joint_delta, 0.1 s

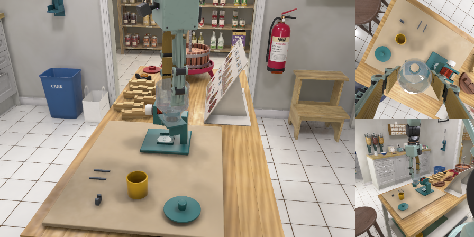R joints 23 36 114 -4 28 -40, 678 -281 265, 3 -4 -100, 35 -93 5, 85. Torso joints 257. Camera 597 487 569, 8 -89 -45, -100 -9 1

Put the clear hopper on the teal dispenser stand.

R518499456473542593498
